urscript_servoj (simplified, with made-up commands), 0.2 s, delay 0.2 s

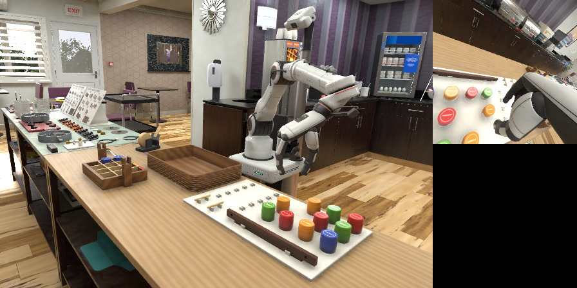R joints -59 33 68 -70 106 70, 501 476 937, -1 -1 -100, 76 -65 0, 32, tips 21 30 176, 22 104 178, 9 62 105, -14 57 94, -30 55 85. Torso joints 374. Base. Camera 1314 938 1248, -68 -69 -25, -72 70 3
servoj([-1.0328, 0.5824, 1.1801, -1.2219, 1.8510, 1.2234])
rq_move(196)
set_thumb([0.021, 0.030, 0.176])
set_index([0.022, 0.104, 0.178])
set_middle([0.009, 0.062, 0.105])
set_ring([-0.014, 0.057, 0.094])
set_little([-0.030, 0.055, 0.085])
set_torso([0.374])
set_base([0.000, 0.000, 0.0000])

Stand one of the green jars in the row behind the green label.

servoj([-1.1414, 0.8443, 0.8060, -1.2785, 1.9920, 1.1118])
set_thumb([0.022, 0.030, 0.177])
set_index([0.022, 0.103, 0.178])
set_middle([0.009, 0.062, 0.106])
set_ring([-0.014, 0.058, 0.094])
set_little([-0.030, 0.056, 0.084])
set_base([0.000, 0.000, -0.0001])
